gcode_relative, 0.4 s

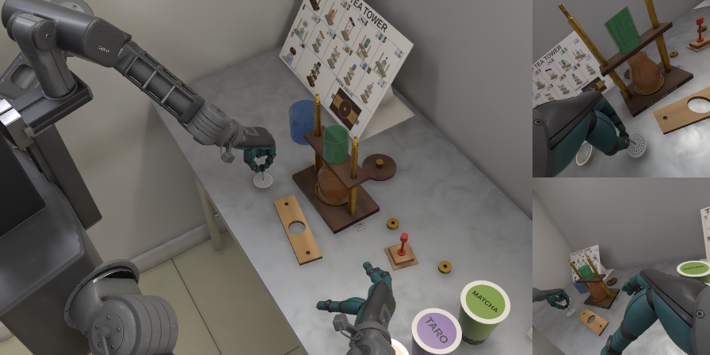R 391 -351 1003, 7 82 -57, 100 -9 0, 96, tips 15 -12 123, 21 106 124, 4 106 125, -13 107 122. L 542 61 879, -1 -1 -100, -97 25 1, 1, tips 15 -35 124, 16 -59 125, 7 -44 65, -10 -41 57. Base. Camera -23 -696 2010, 38 50 -78, 73 -68 -8

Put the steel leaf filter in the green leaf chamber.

T2 G91 G1 X2.8 Y-25.0 Z74.6 A0.0 B0.0 C0.0 S0.0
T2 M100 (middle) 0.0 -1.0 -0.7
T2 M100 (ring) 0.0 -1.0 -1.0
